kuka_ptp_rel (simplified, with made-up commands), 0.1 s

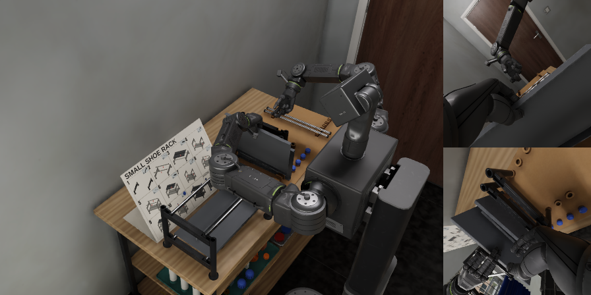R joints 98 69 -120 70 157 -80 72, 494 -345 275, -1 100 4, 0 4 -100, 19, tips 12 23 104, 20 55 106, 5 55 105, -8 34 56, -18 33 50. L joints 81 -2 -95 65 119 -32 -43, 505 -237 236, 1 -34 -94, -2 94 -34, 0, tips 12 -35 103, 18 -46 105, 4 -48 105, -8 -34 56, -18 -33 50. Torso joints 802. Base. Camera -205 983 1407, 44 -60 -67, -81 -59 0

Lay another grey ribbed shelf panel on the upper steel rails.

R: PTP_REL {A1 -0.09, A2 0.26, A3 0.79, A4 1.96, A5 -0.63, A6 1.36, A7 1.30}
R: GRIP(19.4)
L: PTP_REL {A1 2.50, A2 0.61, A3 0.48, A4 1.83, A5 -0.22, A6 -0.64, A7 2.81}
L: SET_thumb({thumb_x 0.9, thumb_y -1.0, thumb_z 0.0})
L: SET_index({index_x -0.5, index_y 2.1, index_z 0.0})
SET_torso({t1 -1.2})
